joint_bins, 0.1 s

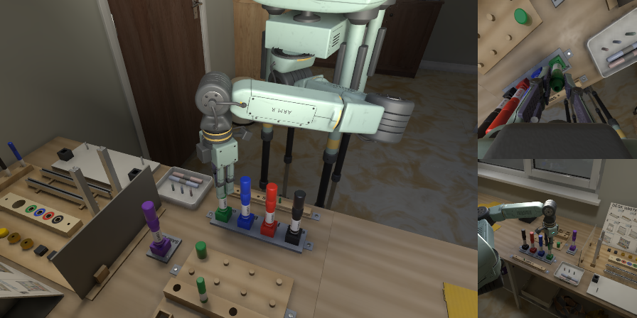R joints -64 98 74 119 74 100 145, 629 23 868, 0 0 -100, -39 -92 0, 23. Torso joints 562. Base. Camera 1020 357 1355, -64 -46 -62, -57 82 -2

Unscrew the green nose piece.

127 133 131 128 126 123 87 1 128 128 128 128
